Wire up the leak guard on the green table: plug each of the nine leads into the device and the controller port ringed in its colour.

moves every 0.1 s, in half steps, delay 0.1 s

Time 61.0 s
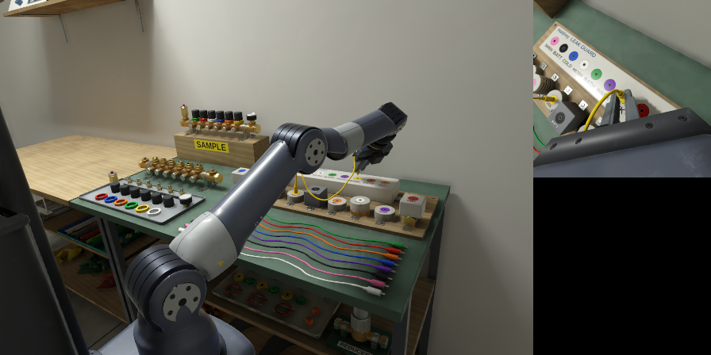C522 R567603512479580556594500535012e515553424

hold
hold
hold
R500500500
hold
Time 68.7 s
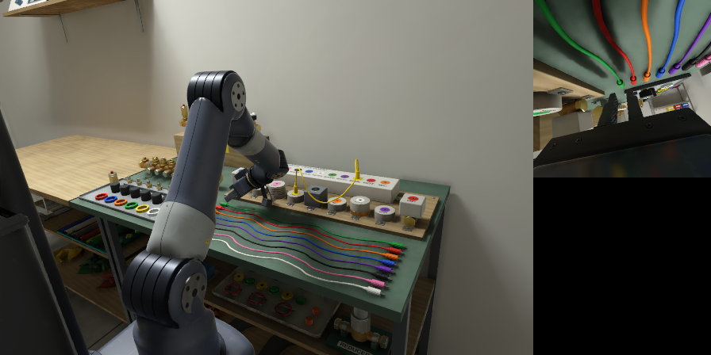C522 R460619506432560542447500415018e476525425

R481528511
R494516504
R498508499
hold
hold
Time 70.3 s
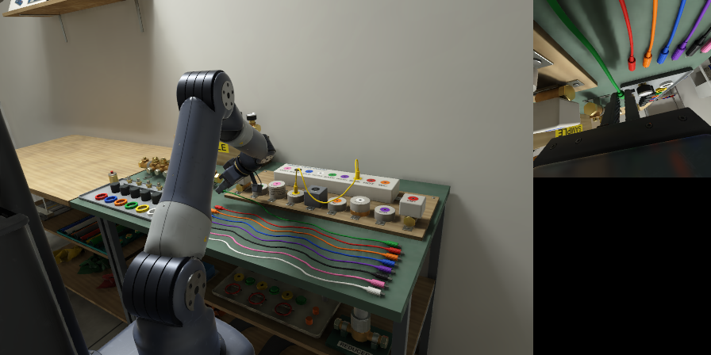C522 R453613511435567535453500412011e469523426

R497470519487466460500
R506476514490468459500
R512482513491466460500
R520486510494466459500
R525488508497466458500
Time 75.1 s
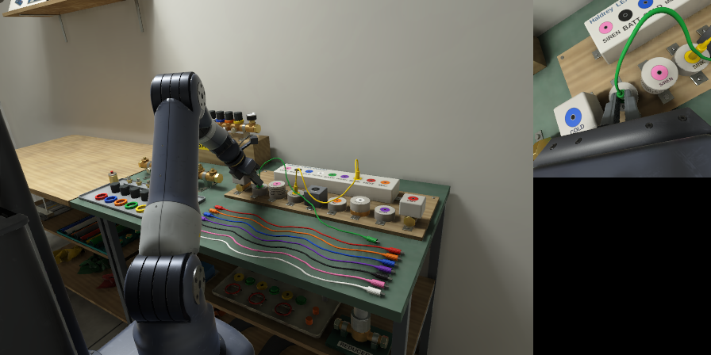C522 R486615525544580541568500427013e456524428

hold
R495494493
R487486482
R481476470499498502500
R480468456495492504500
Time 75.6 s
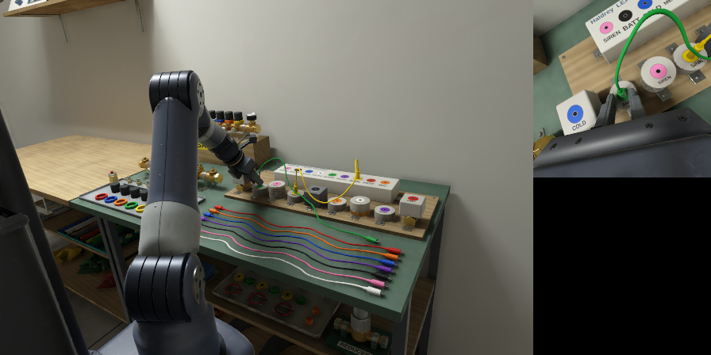C522 R484613523544580541568500427024e455522427

R486468448490486511500
R500472446484480514500
R514478446481474515500
R523482447480472517500
R531486444478472516500
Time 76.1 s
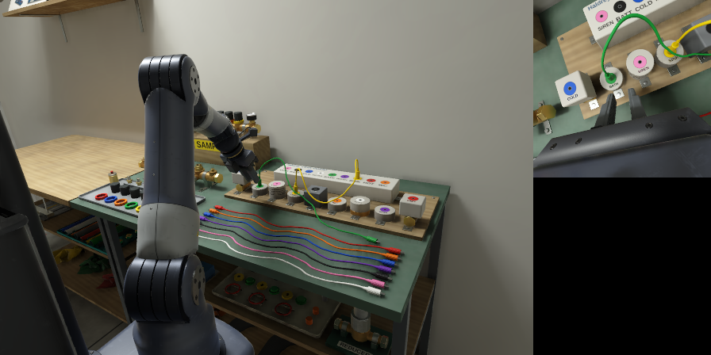C522 R483606511530588537578500438024e457514414

R539488441474470516500
R549490435472466515500
R559490429469464513500
R565492425467462512500
R570496424463462510500
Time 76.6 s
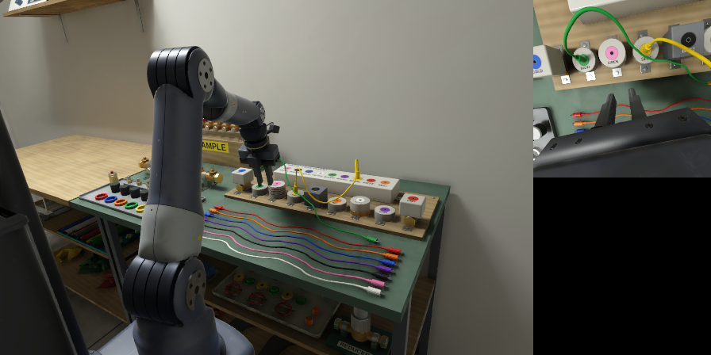C522 R493603496510597523592500460024e465512409

R575498424462462508500
R578500425461460505500
R580500426462460503500
R578502430462462499500
R580504431462462494500
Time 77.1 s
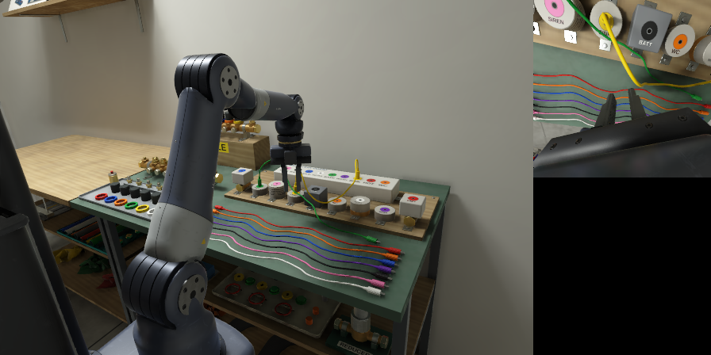C522 R514603475499599488600501498024e476516412

R578506434462462492500
R577508438463462490500
R575510442463460488500
R572512447464460486500
R567514453464462482500
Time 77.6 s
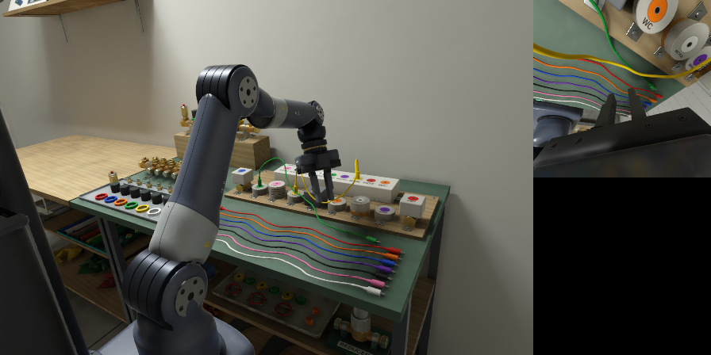C522 R535604458515589458594500534024e483522417

R561520459466460478500
R555522467469460477500
R543524477473462477500
R530526486477468479500
R517526493483478485500
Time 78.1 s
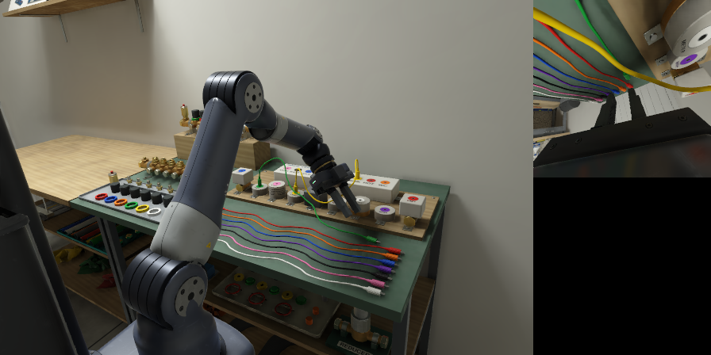C522 R550609449543571444579500561024e484525420

R508528497491486491500
R504522497
R503512499499498497500
R501506498
hold
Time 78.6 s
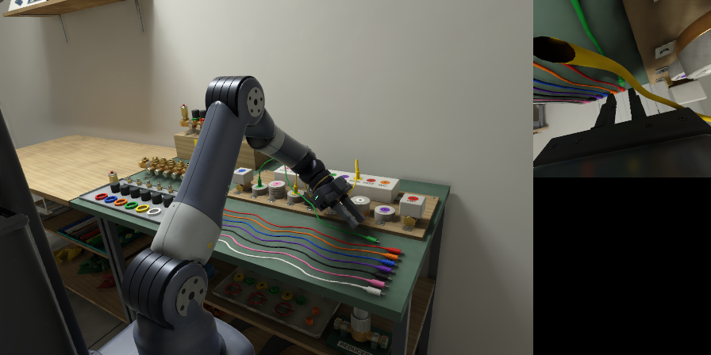C522 R553616447558560445569500573024e485527423

hold
hold
R514508487500500500494
R529520474
R531530471
R523532476502498501500
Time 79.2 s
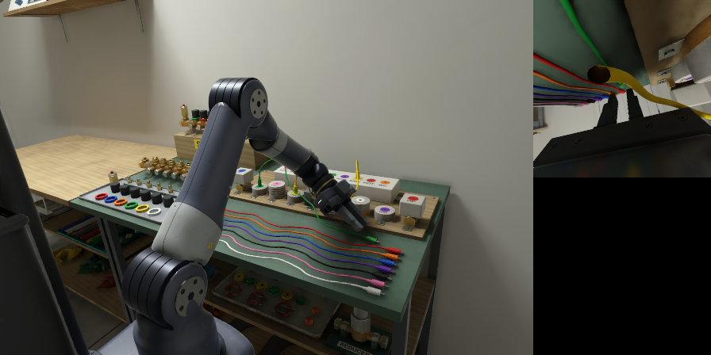C522 R556619445558560445569500573018e487528423

R514526485
R508518493
R502508496
hold
hold
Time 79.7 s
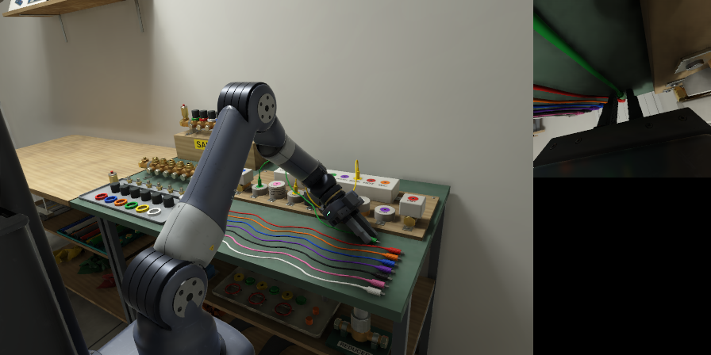C522 R560624442558561446568500573018e490530424

hold
R498500499500500500482
hold
hold
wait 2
R500484500
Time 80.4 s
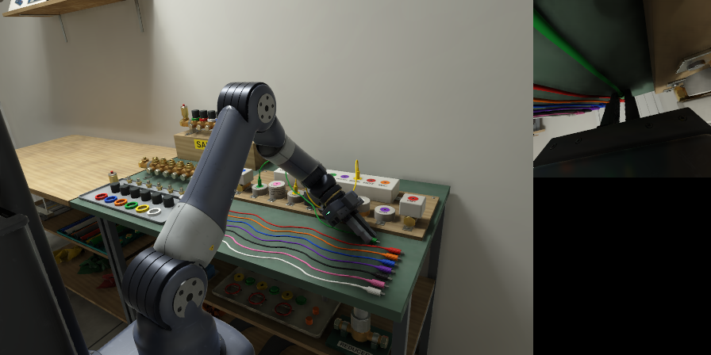C522 R560624442558560445568500573012e490530424

R499462502
R496434507506504505500
R492414516512508511500
R489398526520512519500
R486392536526516524500
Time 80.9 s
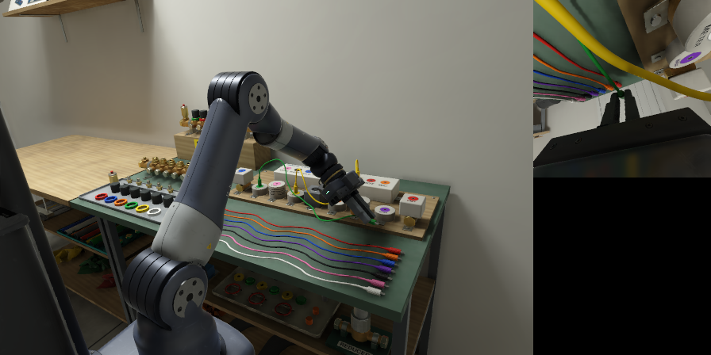C522 R559609445553567447571500570012e487525419

R484392545535520529500
R483400552538522531500
R484412553539522529500
R485424555542522528500
R486434558543524526500
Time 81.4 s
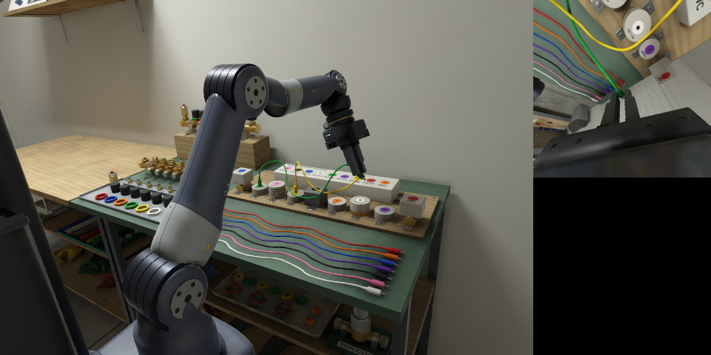C522 R555583458523591467583500556012e487521413

R485442560544524525500
R487456561545522523500
R489462562545522521500
R490474564546522519500
R490480569548522516500
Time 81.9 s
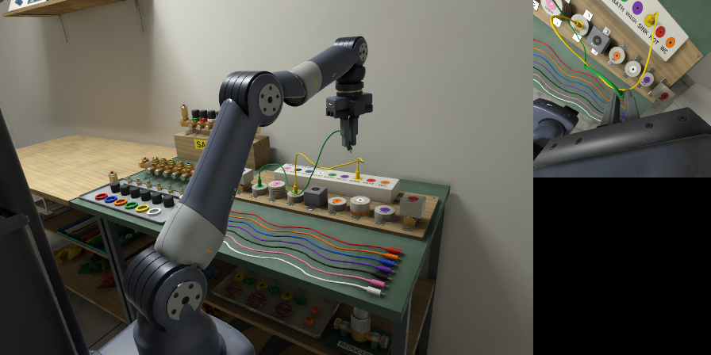C522 R551570475498600505593500536012e493525413

R490490573549522514500
R490500576550524512500
R493520584549524509500
R495536594548522507500
R497556595536516505500
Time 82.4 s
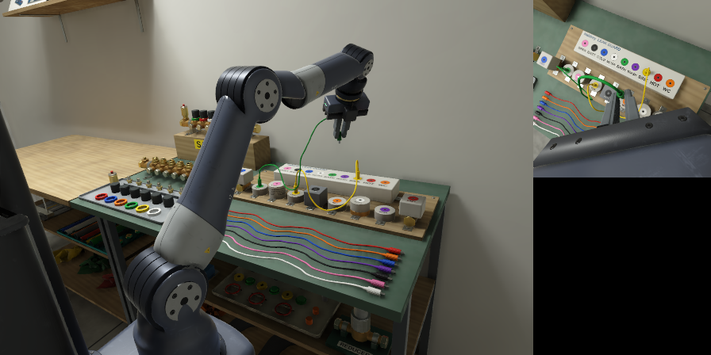C522 R549571497492587548599500516012e493522410

R497576593521510502500
R498594587
R499602576
R500594556
R502576532
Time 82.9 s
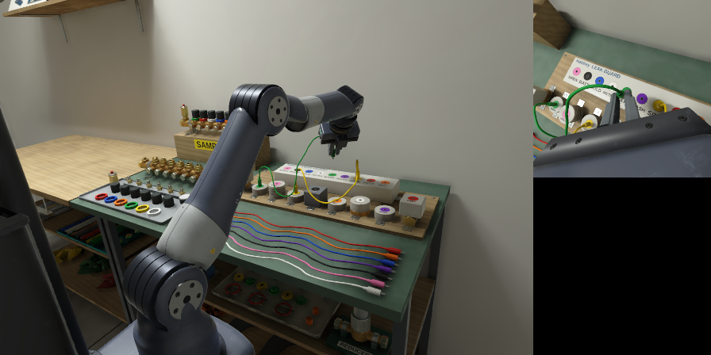C522 R548593520494580560600500510012e496531420

R500552513
R498532504
R498514499
R498504499
hold
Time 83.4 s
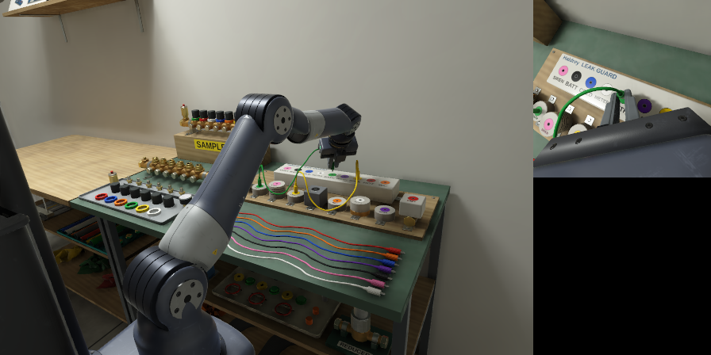C522 R548603523494580560600500510012e498537425

R501500498
hold
hold
hold
hold
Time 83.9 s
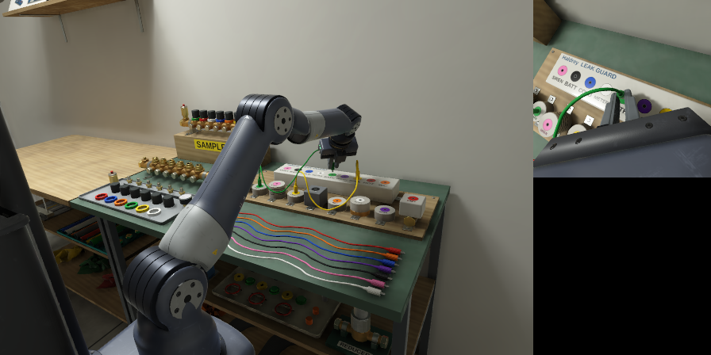C522 R548603523494580560600500510012e498537425

hold
hold
R496502498
R496508498
R498510499
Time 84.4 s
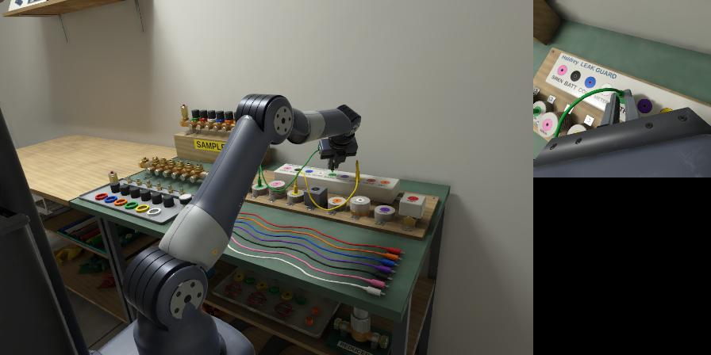C522 R548604523494580560600500510012e498537425

R499510497
R499512497
R499516497
R498524499
R498532499
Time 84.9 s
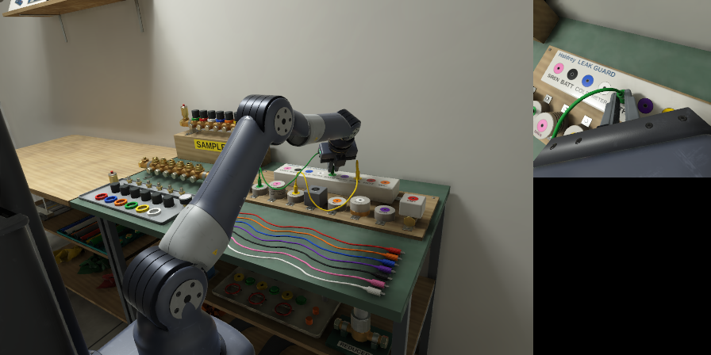C522 R548607523495579561600500510012e498538425

R498536499
R500536500
R498532499
hold
R498522499
R498510499
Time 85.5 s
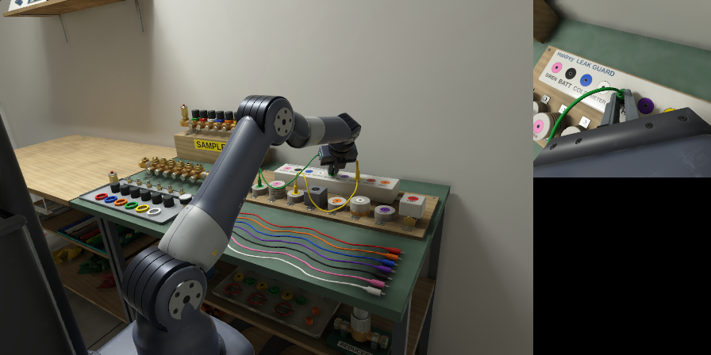C522 R548608523495578562600499509012e499538425

R498502499495500502500
R498496499
hold
R498494499
hold
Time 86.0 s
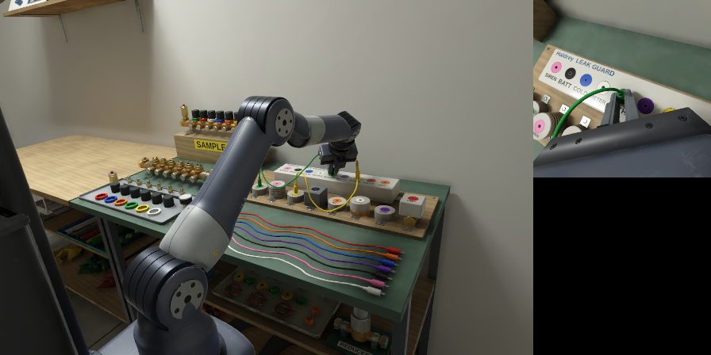C522 R548608523494580560600500509012e499538426

hold
R499498497500500500500
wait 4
R499498497500500500512
hold
hold
hold
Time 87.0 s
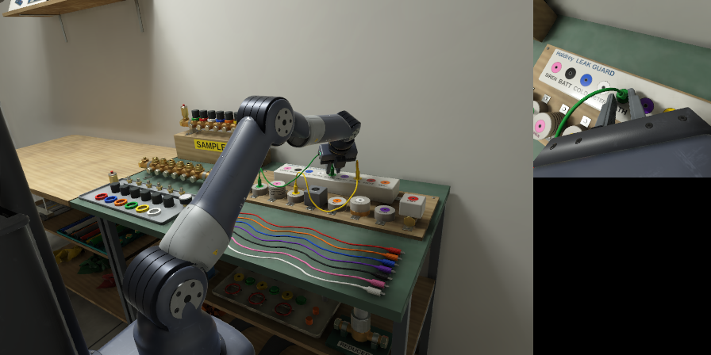C522 R548608523494580560600500509023e499538426

R500492496
R498476490
R499456479500498500500
R498434468494496499500
R499418453485492499500
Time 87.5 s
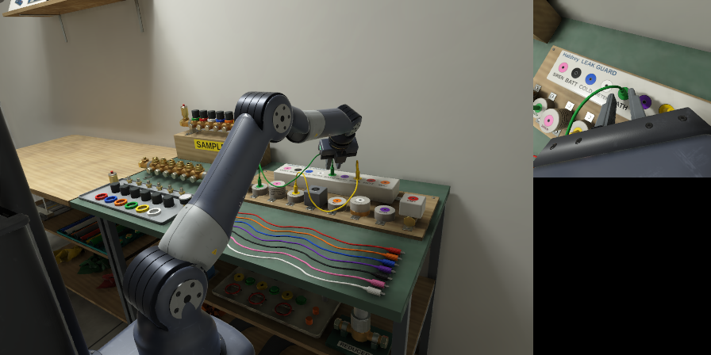C522 R548602521494580559599500510024e498536424

R500406435473484495500
R501408415463478493500
R503420403457474492500
R506440391452474489500
R510462384452472484500
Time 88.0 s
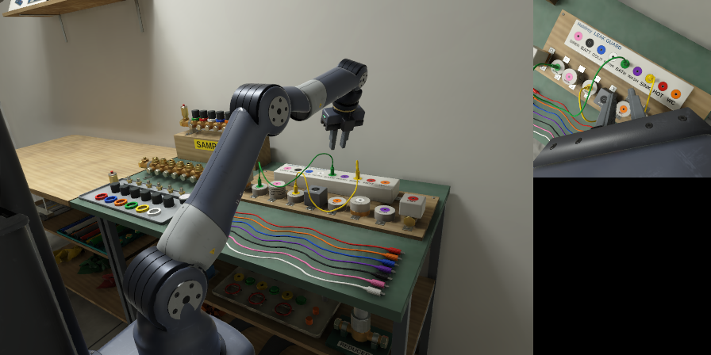C522 R549579500491594532596500528024e497531419

R511478382453472483500
R513494378454472481500
R515512382455472479500
R517524383456472475500
R520536387457472474500
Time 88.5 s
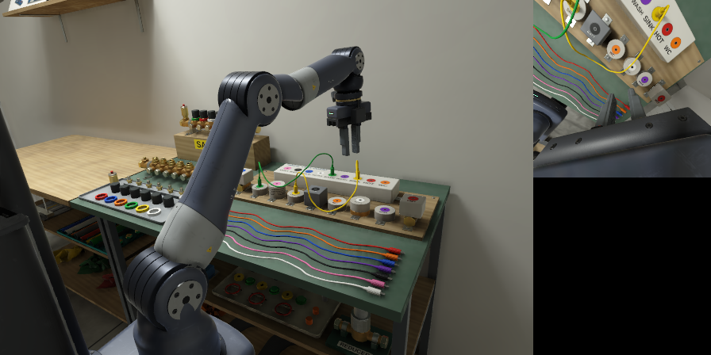C522 R553576472504600494587500549024e493525414

R520546391458472472500
R520558398460472468500
R520568407463470467500
R519580418464470466500
R519588431465472462500
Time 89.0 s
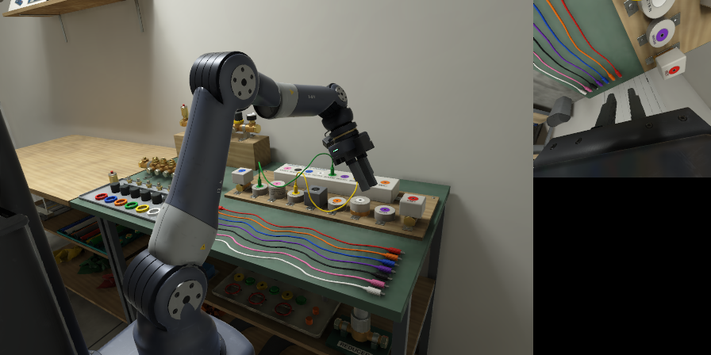C522 R559592442539584463570500572024e483515405

R516592447469474464500
R511584470477476470500
R505572485484482478500
R503550495493492487500
R501532498
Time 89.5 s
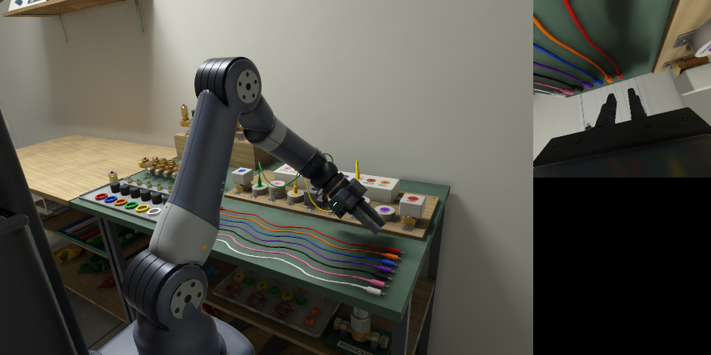C522 R562613433567561457554500584024e484518409

R501516498
R499508497
hold
hold
hold
R514508489500498500494
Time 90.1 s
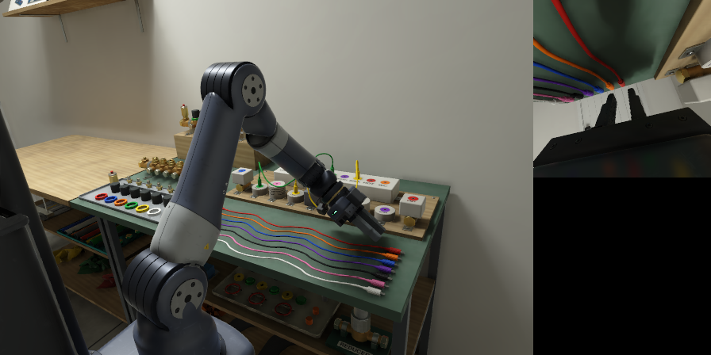C522 R563616433567560457554500584024e486520412

R530520481
R534530477
R528532481
R517526489
R507516495
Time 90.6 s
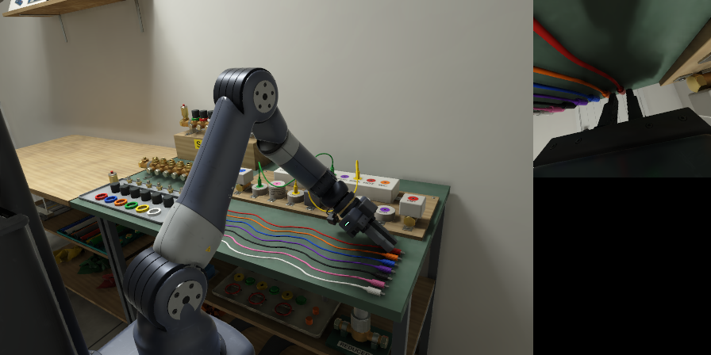C522 R569623428567561458553500585018e491523413

R501508498
hold
hold
R500500500500500500482
hold
R500500500
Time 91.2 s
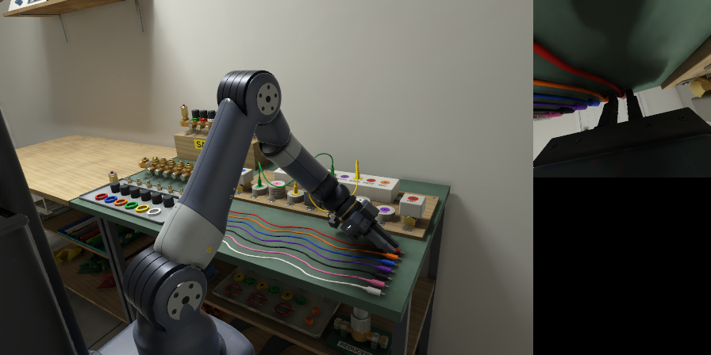C522 R570624428568560458553500585013e493524413

hold
R500490500
R500470500
R502444501504506506500
R504424502511516514500
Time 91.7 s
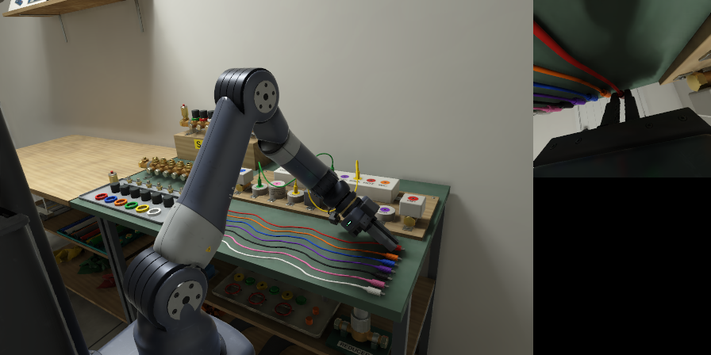C522 R570620428567561458553500584011e492523412

R507422504518524523500
R512430508524530528500
R515442514527532530500
R516452517530532529500
R515462519531534527500
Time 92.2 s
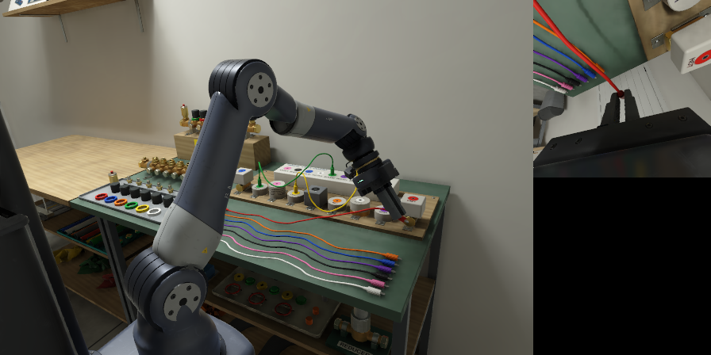C522 R573602431540582458573499568011e491519405

R516466522534534526500
R518472523536534523500
R519474523537534519500
R519478525538534517500
R518480527539534516500
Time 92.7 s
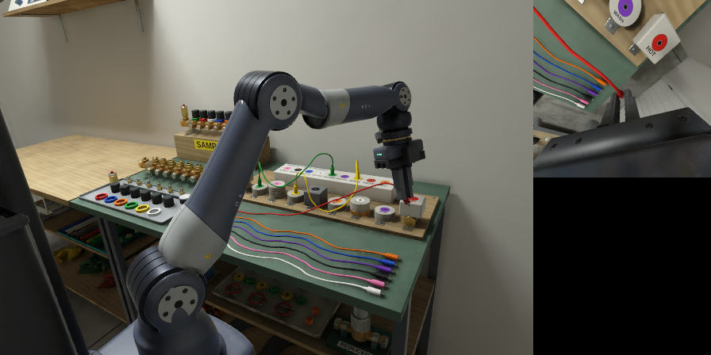C522 R578594438509598480591500541011e501524404

R518482527540534514500
R519484528542534510500
R521486529541534507500
R520488531540534505500
R520492531542534501500
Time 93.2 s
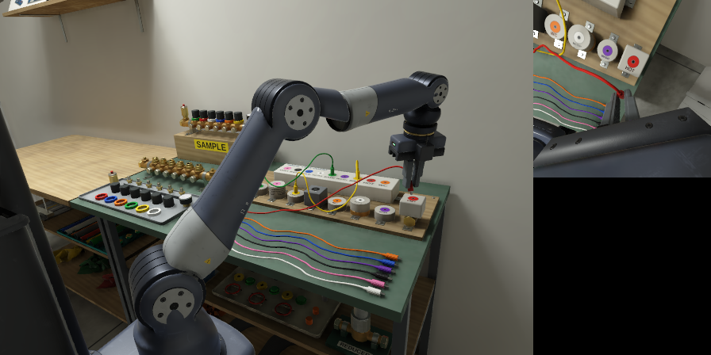C522 R584590446498599516599500510011e508528399

R520496531544534498500
R519500532543534495500
R519506532541534494500
R519518530537530494500
R515530523526522493500
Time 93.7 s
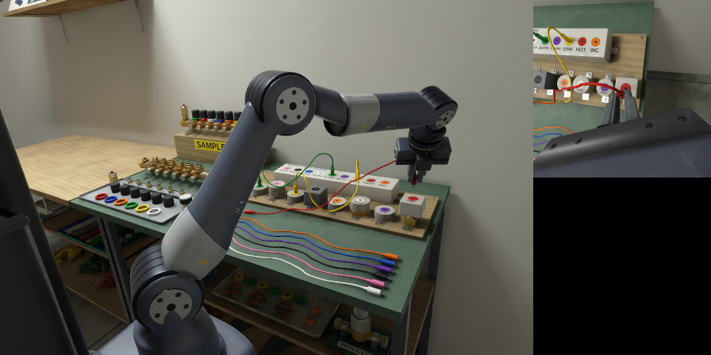C522 R589591455511585551598500478011e506524393

R510532516513512496500
R504526509505504498500
R501516503
R498508499
hold
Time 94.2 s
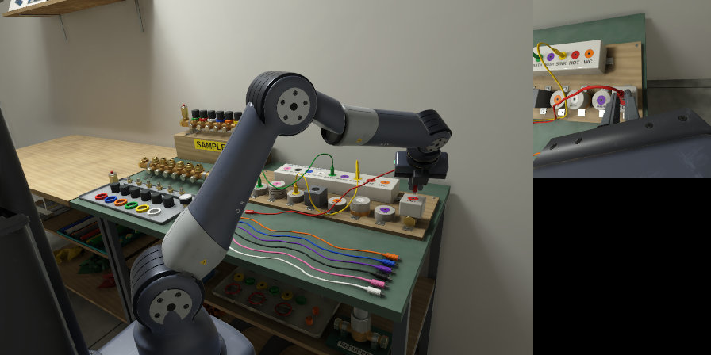C522 R591598458517580558596500471011e507524393

hold
hold
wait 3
R496502498
R495508497
R495510497
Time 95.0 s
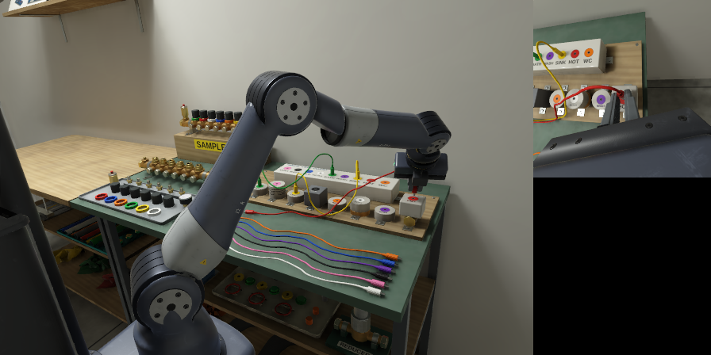C522 R591599458517580558596500471011e507524393

R496508498
R498512499
R498518499
R500522500
R500528500
